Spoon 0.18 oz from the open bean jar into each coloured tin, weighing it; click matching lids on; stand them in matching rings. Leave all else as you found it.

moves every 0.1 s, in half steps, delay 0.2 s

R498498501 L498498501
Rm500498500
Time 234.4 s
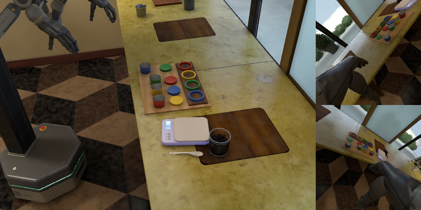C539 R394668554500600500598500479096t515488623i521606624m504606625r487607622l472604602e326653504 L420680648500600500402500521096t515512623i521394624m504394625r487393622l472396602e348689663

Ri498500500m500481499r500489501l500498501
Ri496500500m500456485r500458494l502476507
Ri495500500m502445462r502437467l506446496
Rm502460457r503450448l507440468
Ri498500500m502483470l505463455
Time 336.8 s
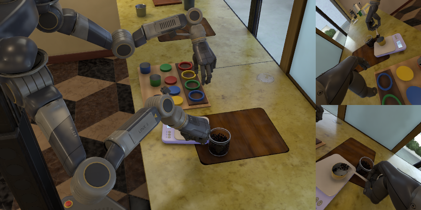C539 R524702451504600505599496511000t518535606i519554608m505534595r490542559l478540553e459653375 L535694531500600500465500594065t515493624i524413625m507413625r490460566l479461560e457660545

R498478515461500500500
R498476515460500499500e564458564
R498474520457500498500e563454574
R498472524453500500500
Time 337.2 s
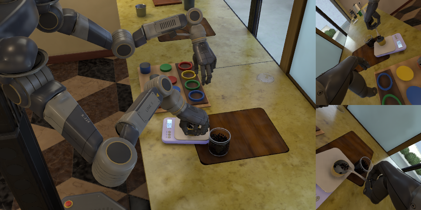C539 R524698453504597475599499512000t518535606i519554608m505534595r490542559l478540553e473645386 L535694531500600500465500594065t515493624i524413625m507413625r490460566l479461560e456661545

R496472528451500499500
R495472531451500499500
R496476535451500499500
R497478537451500499500
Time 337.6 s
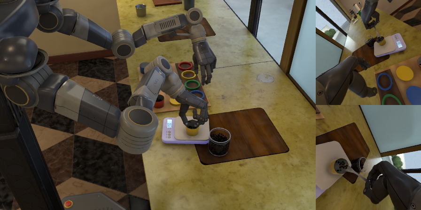C539 R524692457505584446599502512000t518535606i519554608m505534595r490542559l478540553e484637407 L535694531500600500465500594065t515493624i524413625m507413625r490460566l479461560e456661545

R496484533457500498500
R497488525467500499500e501486576
R497484514478500499500
R499476503490500499500
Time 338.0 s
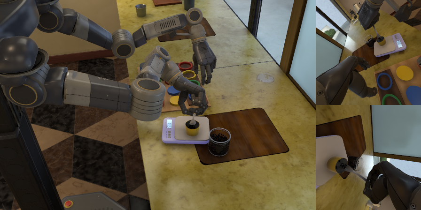C539 R524687464505561421599505510000t518535606i519554608m505534595r490542559l478540553e486634428 L535694531500600499465500594065t515493624i524413625m507413625r490460566l479461560e456661545

R507468489
R516464481497498499500
R530474465
R545488454
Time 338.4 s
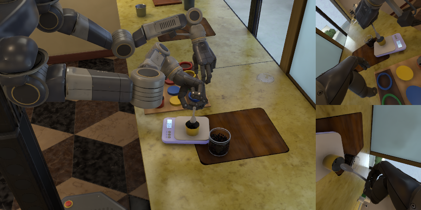C539 R526680463505554416599506510000t518535606i519554608m505534595r490542559l478540553e487630428 L535694531500600499465500594065t515493624i524413625m507413625r490460566l479461560e456661545

R551498446e504488467
R555500444497500499500
R553502445
R547508451
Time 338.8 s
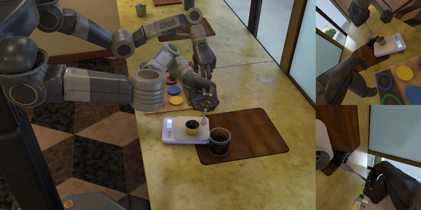C539 R535679454506553415599506510000t518535606i519554608m505534595r490542559l478540553e487627420 L535694531500600499465500594065t515493624i524413625m507413625r490460566l479461560e456661545

R535522465500500500500
R523538479
R510548497
R500550507e497526523
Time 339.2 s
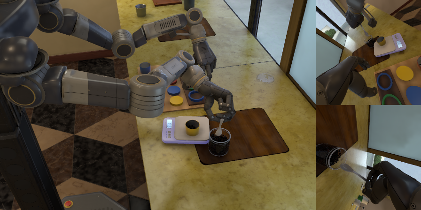C539 R546684444505552415599506510000t518535606i519554608m505534595r490542559l478540553e487630417 L535694531500600500465500594065t515493624i524413625m507413625r490460566l479461560e456661545

R497546507506500499500e498522515
R498540504513500499500
R496534498523500500500
R497526495533500501500
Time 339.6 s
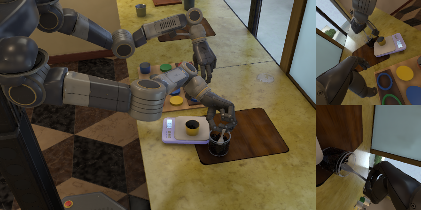C539 R546693445505555416599506510000t518535606i519554608m505534595r490542559l478540553e486635418 L535694531500600499465500594065t515493624i524413625m507413625r490460566l479461560e456661545

R499522494538500501500
R497520495538500501500
R498512492538500501500e485508444
R498506489538500501500e482504439
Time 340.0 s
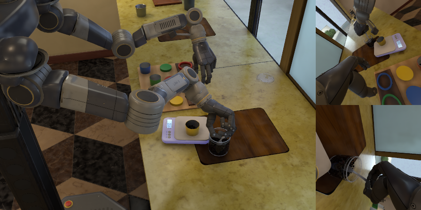C539 R546700445505573432599504511000t518535606i519554608m505534595r490542559l478540553e484638407 L535694531500600499465500594065t515493624i524413625m507413625r490460566l479461560e456661545

R498500485539500500500e477506435
R498496480539500500500e470514434
R497496479538500501500e465518437
R497498479538498501500e462520441
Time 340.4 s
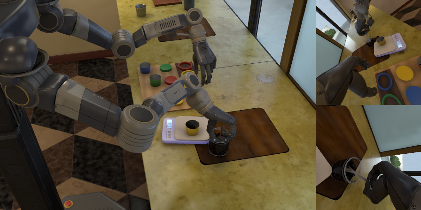C539 R546702443505590457599501512000t518535606i519554608m505534595r490542559l478540553e478640392 L535694531500600499465500594065t515493624i524413625m507413625r490460566l479461560e456661545

R499500479538500501500e458524446
R499502479538500501500e458524453
R499504482538500501500e456524459
R496506486538500501500
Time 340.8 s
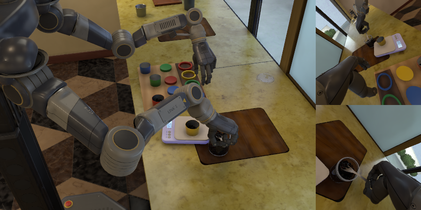C539 R546703440504599485599498512000t518535606i519554608m505534595r490542559l478540553e469645380 L535694531500600499465500594065t515493624i524413625m507413625r490460566l479461560e456661545

R497508490535500500500
R498508492533500501500
R499506494526500501500
R499504498516500500500
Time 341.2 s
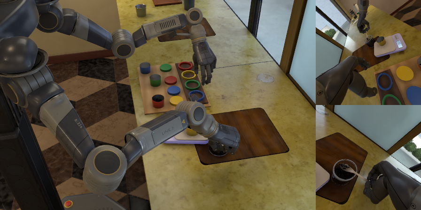C539 R546705438503599516599495511000t518535606i519554608m505534595r490542559l478540553e460651374 L535694531500600500465500594065t515493624i524413625m507413625r490460566l479461560e456661545

R498502501509500499500
hold
hold
hold
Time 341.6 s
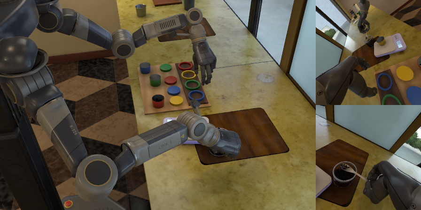C539 R546705438503597524599494510000t518535606i519554608m505534595r490542559l478540553e457653373 L535694531500600500465500594065t515493624i524413625m507413625r490460566l479461560e456661545

hold
hold
R490498503
R484496508497500499500
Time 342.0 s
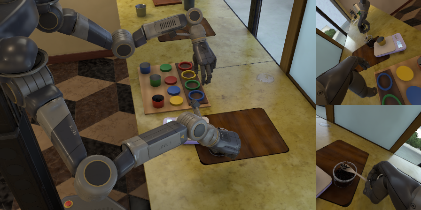C539 R546705438503597524599494510000t518535606i519554608m505534595r490542559l478540553e457653373 L535694531500600500465500594065t515493624i524413625m507413625r490460566l479461560e456661545

R475496513e499500498
R467496520e496502498
R462498523e493508500
R459498525497500499500
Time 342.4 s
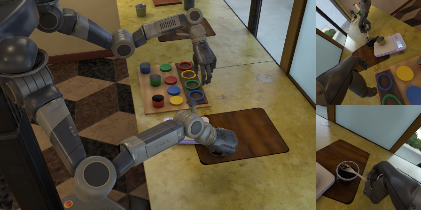C539 R543705440504597523599494510000t518535606i519554608m505534595r490542559l478540553e456654372 L535694531500600500465500594065t515493624i524413625m507413625r490460566l479461560e456661545

R459496525
R458496523497502499500
R460498522
R461498524498500501500
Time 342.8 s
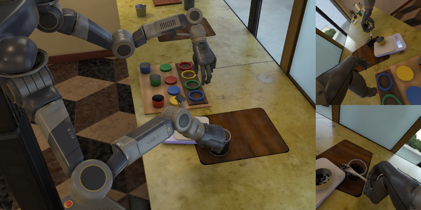C539 R533704446505598521599493510000t518535606i519554608m505534595r490542559l478540553e453657372 L535694531500600500465500594065t515493624i524413625m507413625r490460566l479461560e456661545

R464494522494500501500
R467492520488500500500e514496508
R477490516481498500500e532484514
R487486513472500500500e548476522
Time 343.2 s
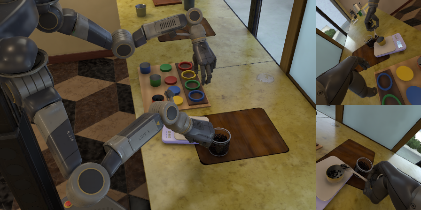C539 R526704450504598518599494509000t518535606i519554608m505534595r490542559l478540553e453659373 L535694531500600500465500594065t515493624i524413625m507413625r490460566l479461560e457660545

R494480513467500499500e560470534
R498478513464500498500e562466542
R498480513461500500500e566462551
R498478515458500500500e565462561
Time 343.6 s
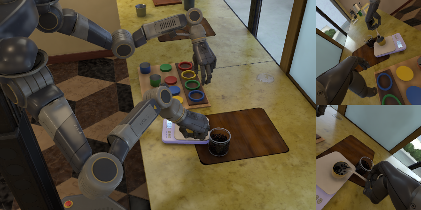C539 R524700452505600493599496511000t518535606i519554608m505534595r490542559l478540553e464653379 L535694531500600500465500594065t515493624i524413625m507413625r490460566l479461560e457661545

R498474520457500498500e562462572
R498472524455500499500e559460583
R496472528452500501500e554460594
R495472531451500499500
